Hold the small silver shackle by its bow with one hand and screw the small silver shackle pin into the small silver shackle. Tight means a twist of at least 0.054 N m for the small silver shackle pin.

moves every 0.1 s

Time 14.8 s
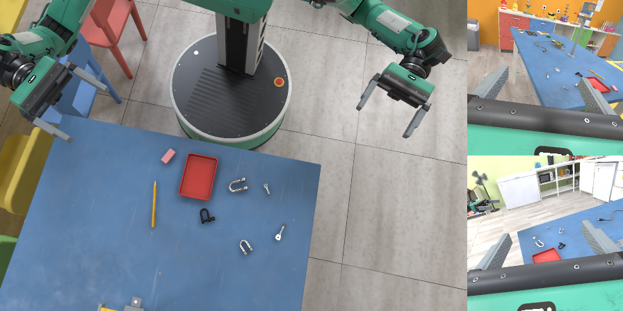C575 R430659316587511452451498413110e370722404 L584683321445507417417497555110e599733442

R500499501 L500499501500500500496
L495500494502499500500
L488502483506496500494
L480505471510494500500
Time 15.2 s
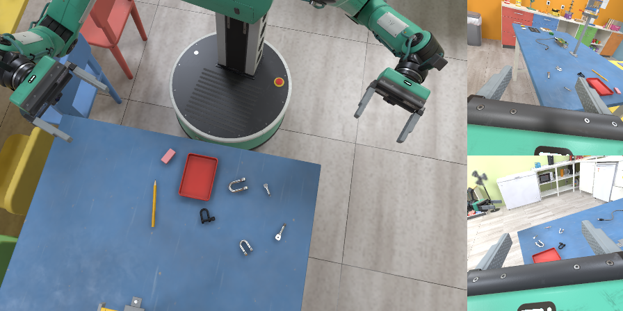C575 R430659316587511452451498413110e370722404 L580684316448512415415494552100e603731440

L474506463513493500494
L470507459515492500500e542488444
L468508458516491500495e534492428
L469509463516490500500
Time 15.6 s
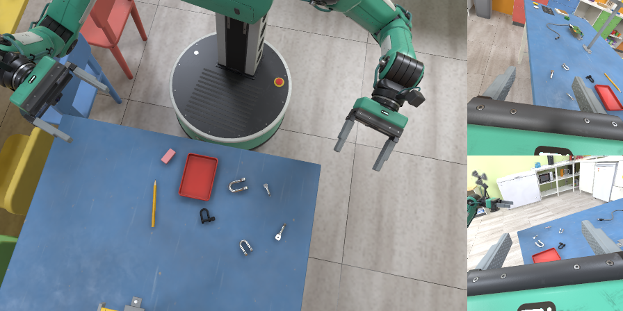C575 R430659316587512452451498413110e370722404 L567688298458531415409484539089e619726417

L470510471516490499494
L470511476517490499500
L471512479517491500494e515475429
L471513481516491500500e512469431
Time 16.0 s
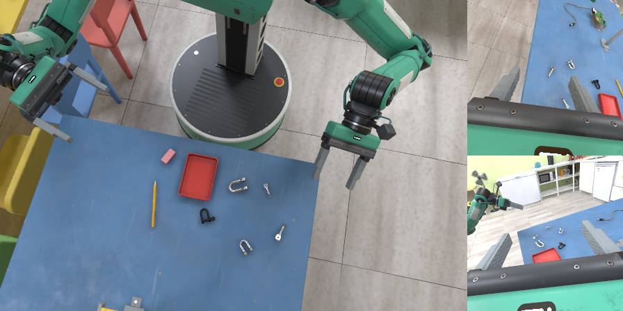C575 R430659316587512451451498413110e370721404 L554693287471552420405477520077e626719386

L471512483516491500500e505468432
L471511484516492500495e500464434
L473511486515492500500e497463441
L475511486514492500494e485479447
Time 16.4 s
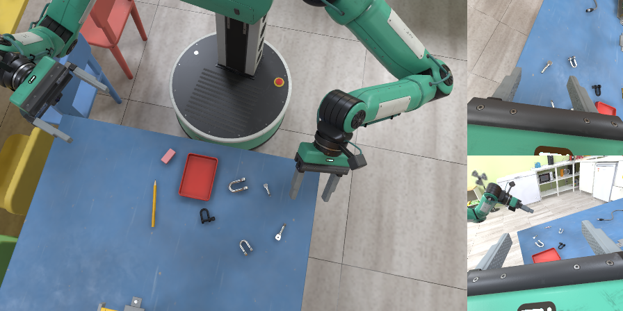C575 R430659316587512452451498413110e370721404 L542699280482570431403476501066e627704359

L474511485515492500500e465503449
L469512484516492500494e452514450
L467512483517492500500e453505452
L467512484517492500495e460493456
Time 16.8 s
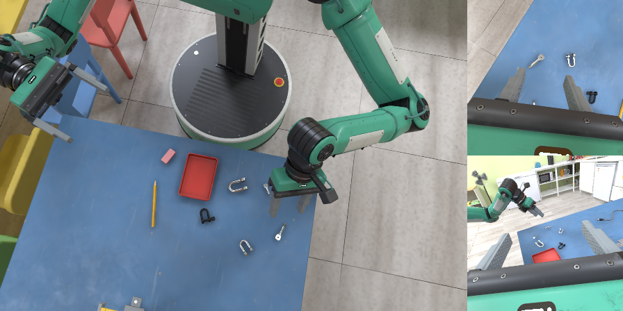C575 R430659316587512452451498413110e370721404 L530705272490585448404478482055e609706338

L468511484516492500500e463487461
L469511484516491500494e463486464
L469511484516491500500e464484467
L469511484516491500494e464482470
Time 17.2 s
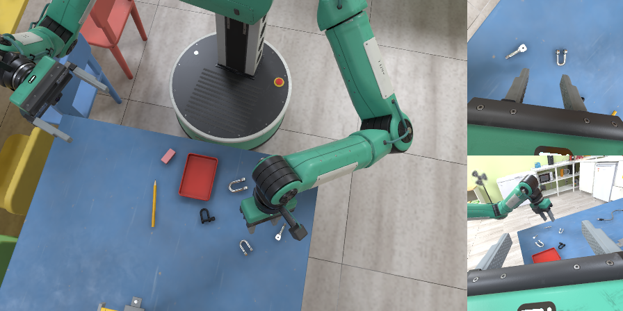C575 R430659316587511451451498413110e370722404 L516711264497595470408486464043e593700322

L469511484516491500500e464480473
L471513486516491500500e467481477
L479519491514492500500e475484483
L488524496512493500500e486488490
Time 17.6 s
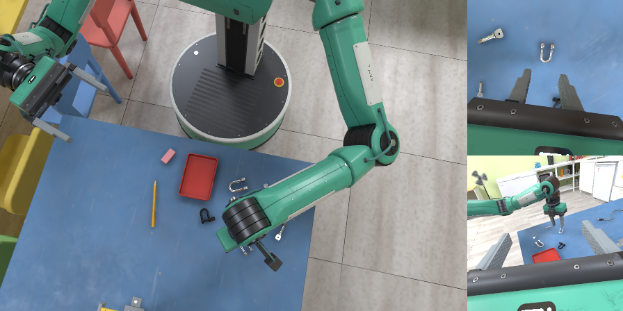C575 R430659316587511452451498413110e370722404 L506719259500600493414496450043e580691312

L495523500509495500500e494492495
L499517502505496500500e498498499
L501509502502498501500
hold
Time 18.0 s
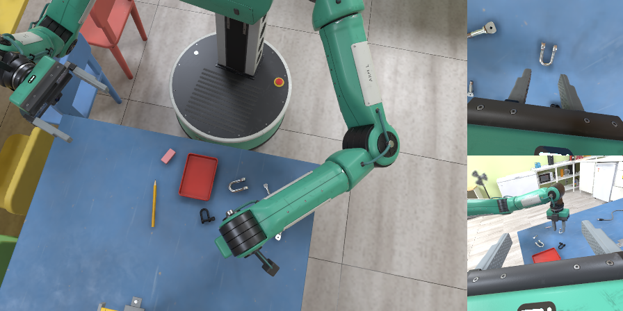C575 R430659316587511452451498413110e370721404 L505725259500600500416500445043e579690311

L500499501500500500500
L500499501
hold
L501501500
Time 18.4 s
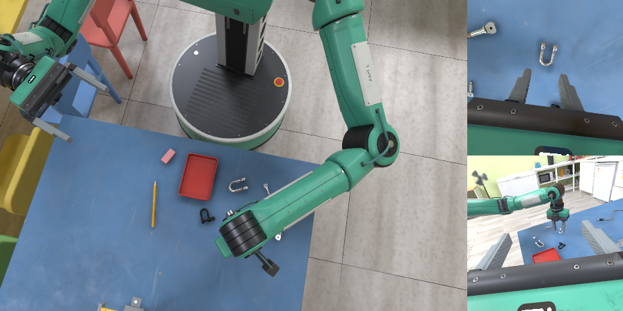C575 R430659316587511452451498413110e370721404 L505725259500600500416500446043e579690311

L501502500
L501503499
L502504499
L502504499500499500500
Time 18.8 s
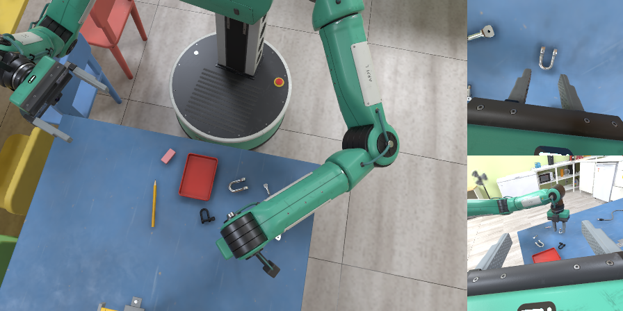C575 R430659316587511452451498413110e370721404 L506727258500600500416500445043e579690311

L502504499
L501504499
L501504499
L502503498
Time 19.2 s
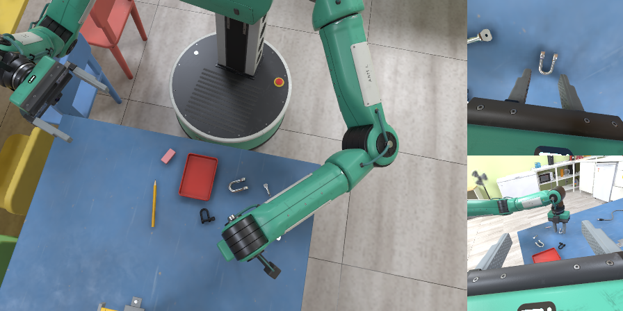C575 R430659316587511452451498413110e370721404 L506729257500600500417500445043e579691312

L502503499
L501503500500499500500
L500502500
L500502500
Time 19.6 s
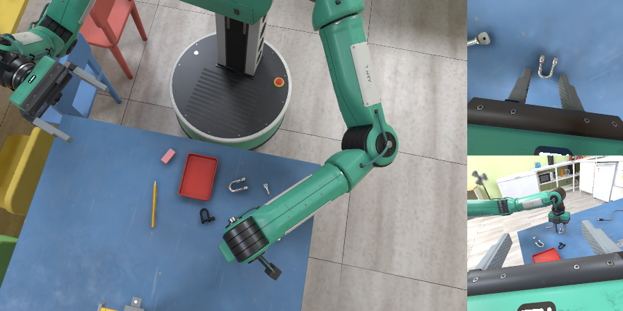C575 R430659316587511452451498413110e370721404 L507731256500600500417500444043e579691312

L500503501
L500503501
L500503501
L500499501
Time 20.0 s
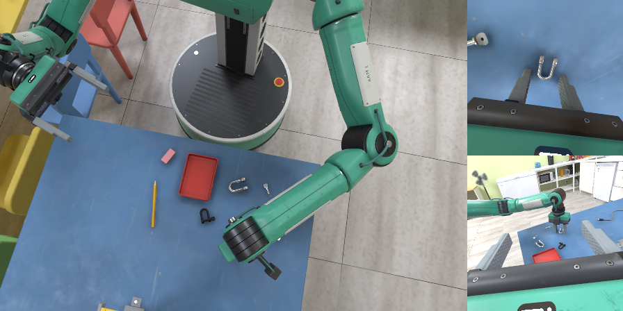C575 R430659316587511452451498413110e370721404 L507732256500600500417500444043e579692312

hold
hold
hold
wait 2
L502499500500501500487
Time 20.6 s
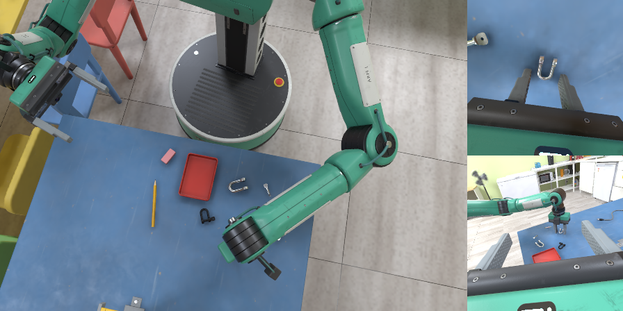C575 R430659316587511452451498413110e370721404 L507732256500600500417500444043e579692312

L504498499500501500460
L503498500499500500462
hold
L500499501500500500500
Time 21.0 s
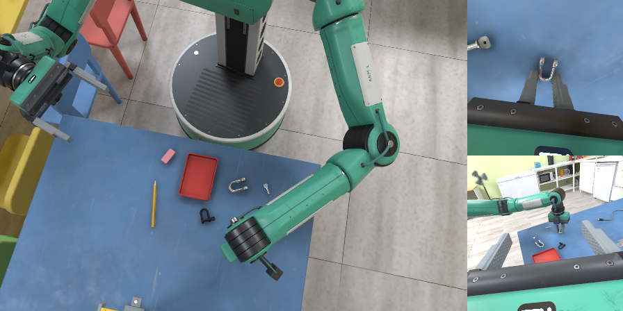C575 R430659316587511452451498413110e370721404 L508732256500600499417500445023e580692312

hold
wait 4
L500498502
hold
hold
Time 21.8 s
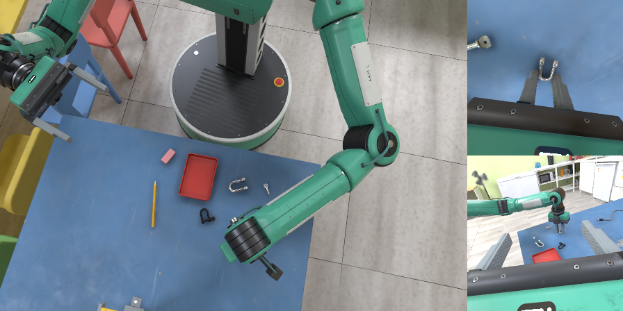C575 R430659316587511452451498413110e370721404 L508731256500600500417500445023e580691312

hold
R508504499501501501496 L500489502502498501500
R517509497502503502490 L500478502504496502500
R524512496503504503500 L499472502506494502500e496482492
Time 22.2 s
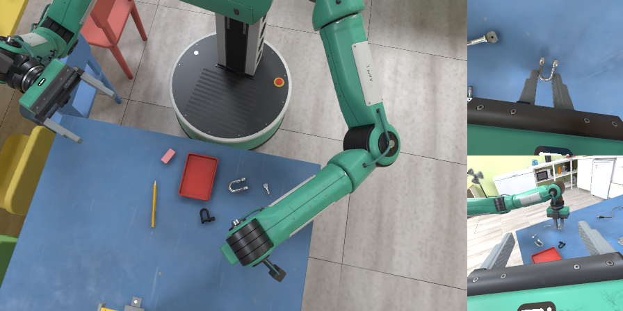C575 R435662315585514449449499414100e371722404 L507726257498600504419501441023e579690311

R528515494504505504494 L498471504508492503500e498476491
R530517493505505504500 L497478504510489504500e497481493
R531517494505505504494 L497487505512488504500e497485495
R531517494505505504500 L496491505513487504500e495491496
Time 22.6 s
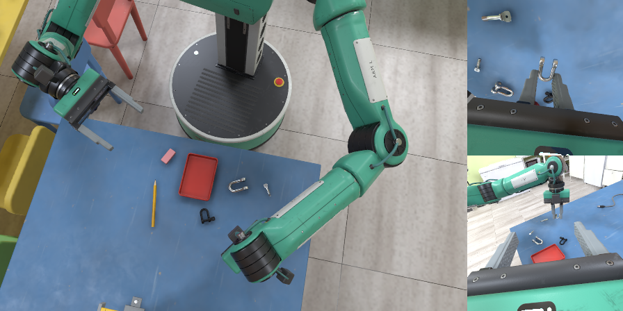C575 R448669311580523445443502418088e374723401 L506718258491598519430507429023e579681309

R530517494505505504494 L496491505512487505500e496494497
R530517494504505504500 L496491505512487505500e496498498
R530516494504506504494 L496491505512487505500e496501499
R530517494505506504500 L495492506513487505500e497500499
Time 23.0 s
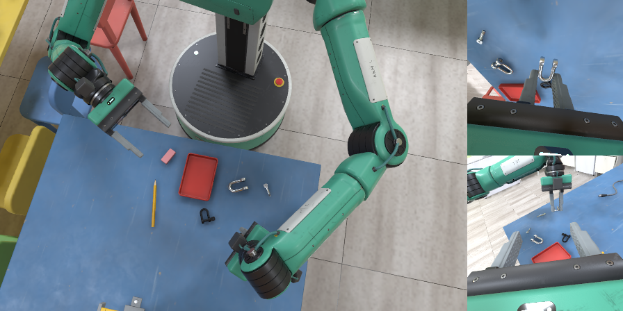C575 R461677308574532440436504423076e380724396 L504714260478592534444517419023e578680308

R530517494505505504494 L494491505513487505500e498495498
R530517494504505504500 L495490504512487504500e499496499
R530516494504505504494 L495490505512487504500
R530516495505505504500 L495490505512487505500
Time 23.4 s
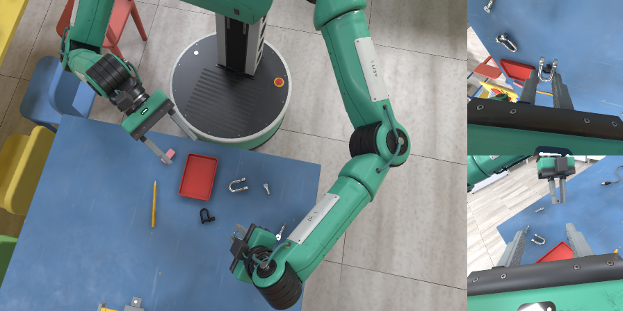C575 R474685305567540437430505429064e389725389 L502711262465582545460530413023e579679308

R529517495505505504494 L494490504512487505500
R529517495504505504500 L494490504512487505500
R529517494504505504494 L494490504512487505500
R530516495505505504500 L495490504513487505500
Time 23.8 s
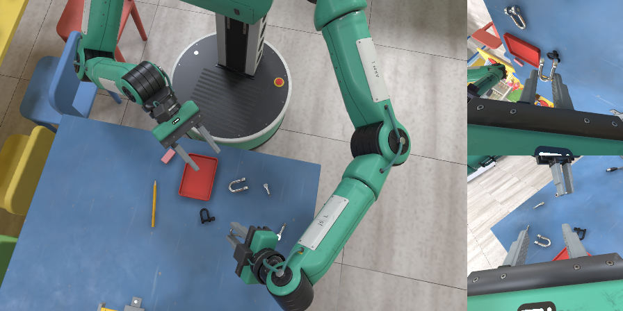C575 R488693301559548435425505435052e399726383 L500707263449570550474543414023e581682309

R529516495505505504494e530502487 L495490503513487505500
R529516495504506504500e531502489 L494490503512488505500
R529517495505506504494 L494490503512488505500
R529517495505505504500 L494489503513487505500
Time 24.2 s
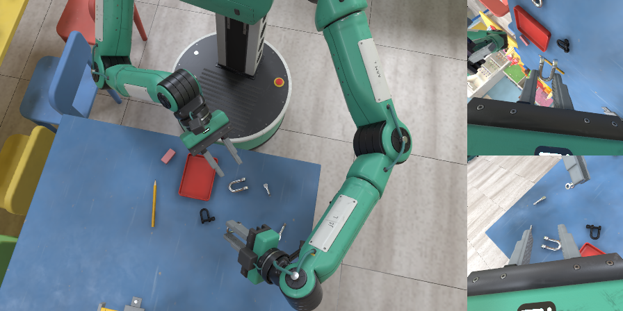C575 R501700298551557435419505442040e412727378 L497703263435556551487558420023e583685311

R530516495504505504494 L495489502513487505500
R530516495504505504500e519488484 L495490502512487505500
R530515495505505504494e510478478 L495490502512487505500
R529515495505505504500e507472476 L495489502512487504500
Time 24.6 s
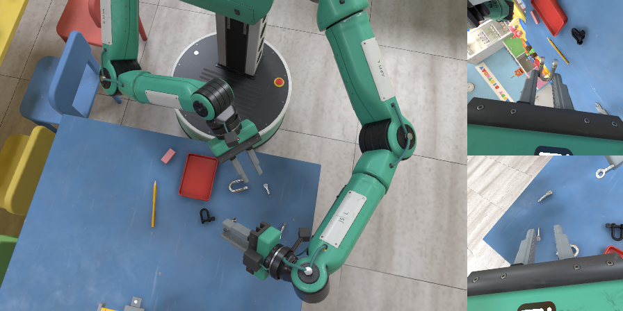C575 R514708295542564436414504448028e420721371 L495699264422541546497572430023e588689314

R527517495504505504500e509472477 L495489502513487505500
R521519497504505504500e508477482 L495489502513487505500
R513521499505505504500e506482487 L495490501512487505500
R505522501505505503500e502486490 L495490501512487505500
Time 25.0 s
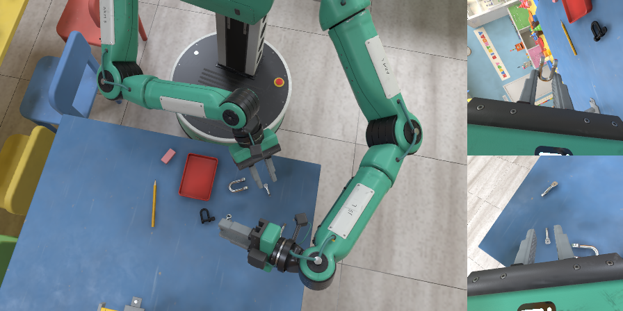C575 R522717294532571437410501455028e424711363 L493695263411528536504584445023e594692319

R500521502504504503497e498488492 L495491501512487505500
R498517501503503503500e497490494 L497491500510489504500
R498512501502502502500e499492496 L498493501507493503500
R499506502501501501500e500496498
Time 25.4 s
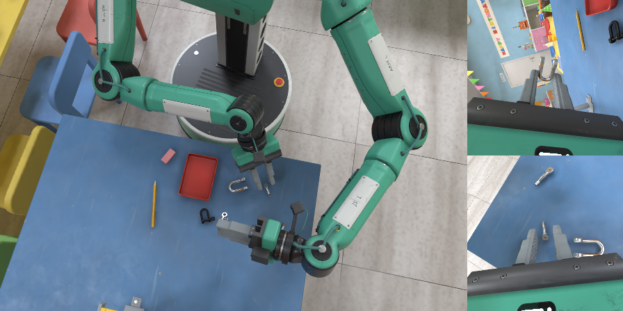C575 R522724294527574439409500460025e423707361 L492692263405519526506590458023e599694322

L499498501501499500500
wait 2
L499499502
hold
R499498502
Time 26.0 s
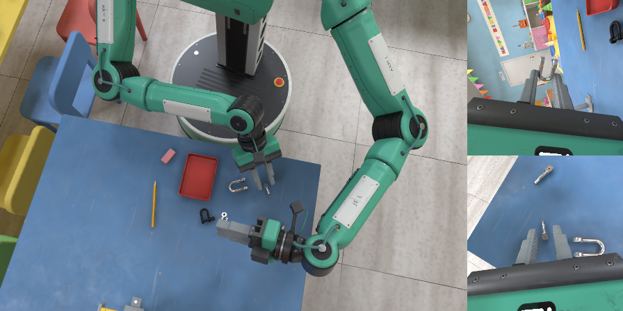C575 R522725294527574439409500460025e423707361 L492692263405519526507591458023e599694323

L498499502
hold
L499499502
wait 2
R500499501
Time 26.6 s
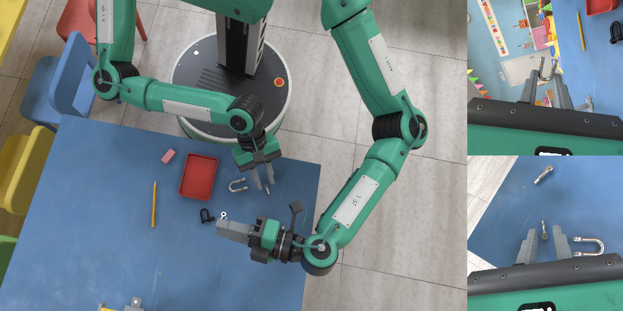C575 R522724294527574439409500460025e423707361 L492692264405519526507591458023e599694323

R501501501e499494497
R501503500e497491495
R501504499e498493496
R502504500500499499500e499495497
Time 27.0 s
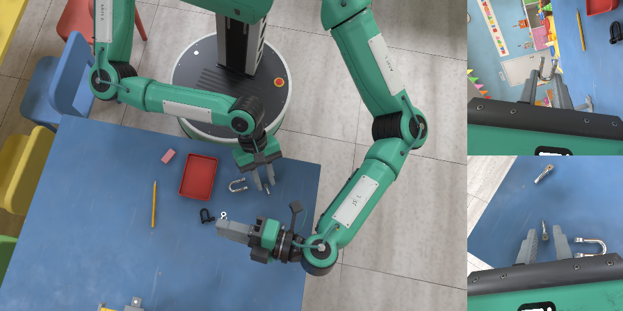C575 R522726293527574439408500460025e422704359 L492692263405519526507591458023e599694323

R502503500
R501502500
R501502501
R500503501
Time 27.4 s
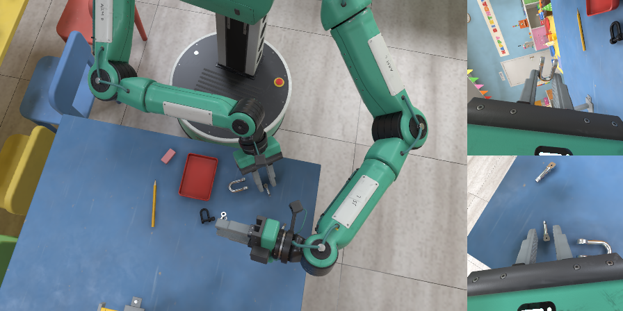C575 R523728293528574439409500459025e422704359 L492692264405519526507591458023e599694323

R499503501
R499503501
R499503501
R499503501
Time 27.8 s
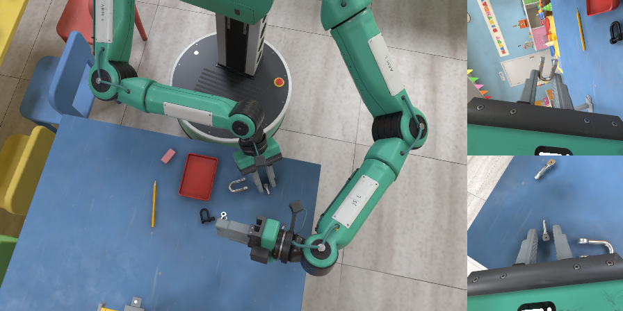C575 R523730293528574439409500459025e422705359 L492692263405519526507591458023e599694323

R500503501
R500503502
R500503502
R500499501
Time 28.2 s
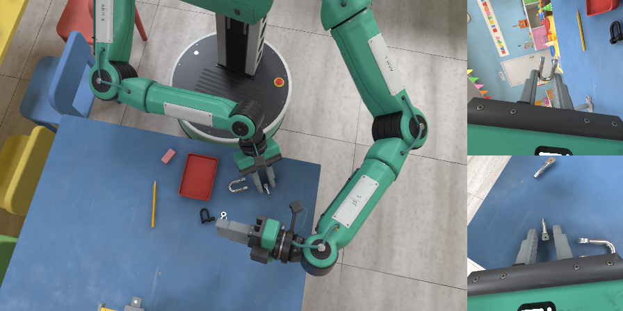C575 R523731293528574439409500459025e422705360 L492692264405519526507591458023e599694323

hold
hold
hold
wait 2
R499499502500500500492
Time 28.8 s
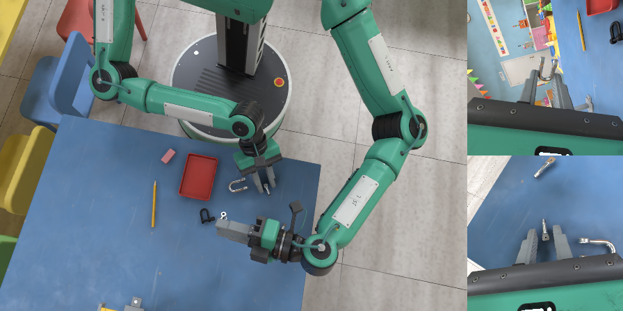C575 R523731293528574439409500459025e422705360 L492692264405519526507591458023e599694323

R499498502500501501475
hold
hold
hold
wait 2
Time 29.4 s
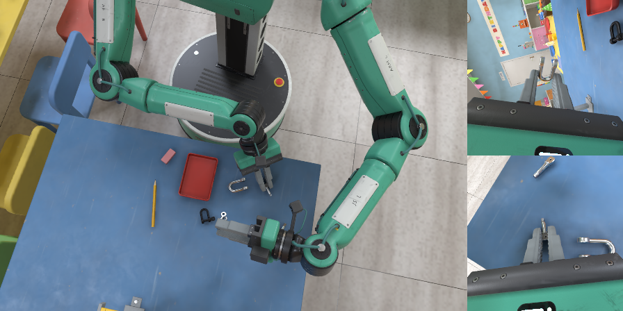C575 R523730293527575439409500460010e422705359 L492692263405519526507591458023e599694323

R499489501499498502500
R499478501498496505500
R497472501498494508500
R496472500498493510500
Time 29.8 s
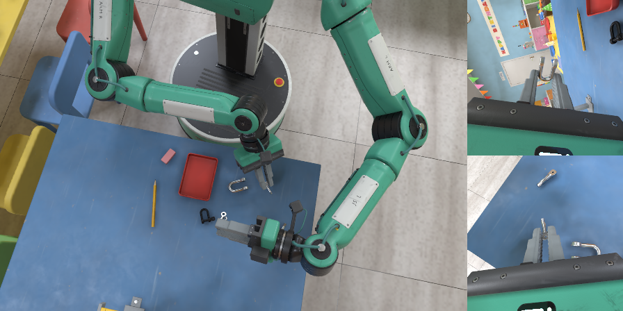C575 R522722293524575439412490454010e422699357 L492692264405519526506591458023e599694323

R494476499497491513500
R493484499496490515500
R493488499495489515500
R493488498496489515500
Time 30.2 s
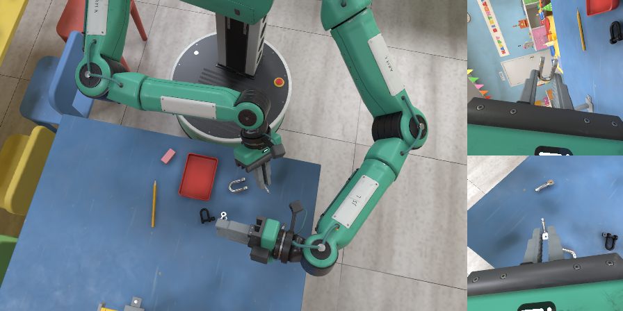C575 R519715292517576437425469442010e421688352 L492692263405519526506591458023e599694323

R492488498496489515500
R491488498496489515500
R491488498496490515500
R492488498496490515500
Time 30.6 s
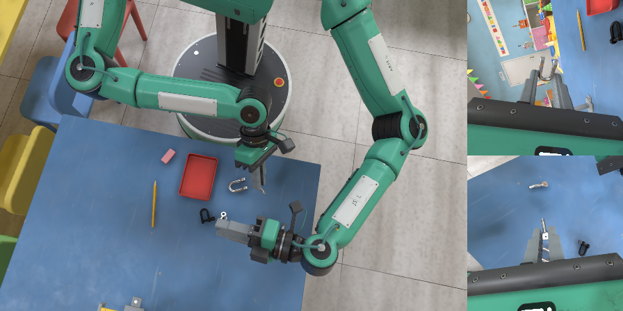C575 R516711290509576435444450434010e420678349 L492692264405519526507591458023e599694323

R492488498496489515500
R492488498496489515500
R491488498495490515500
R492487498495490515500
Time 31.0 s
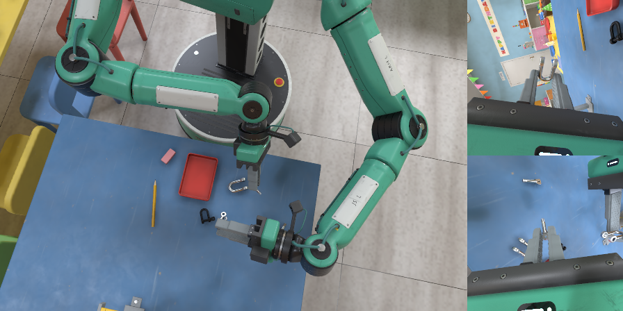C575 R512706289503572431469435431010e420668348 L492692263405519526507591458023e599694323

R492488497496489515500
R492488497496489515500
R492488498496490515500
R492487498496490515500
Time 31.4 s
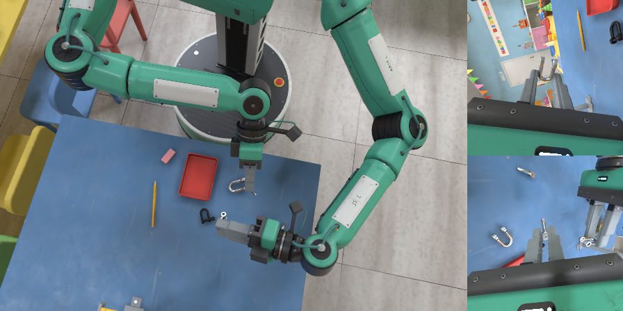C575 R509701287498568427496427432010e419659347 L492692263405519526507591458023e599694323

R492487498496489515500
R492487497495489515500
R492488497495489515500
R492488498496490515500
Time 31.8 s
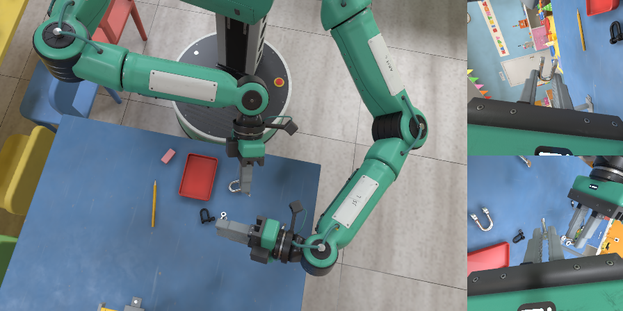C575 R505696286495563422524425438010e418650348 L492692263405519526506591458023e599694323

R492487498496490515500
R493487498496489515500
R493487498496489515500
R493487497496489515500
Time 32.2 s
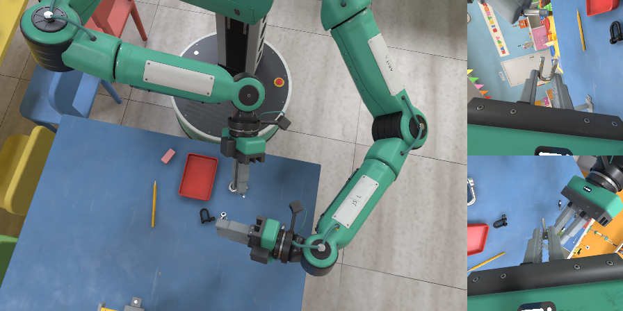C575 R502691284494557418551431449010e416641349 L492692263405519526506591458023e599694323

R493488497495489515500
R493488498495490515500
R493487498496490515500
R493487498496490515500
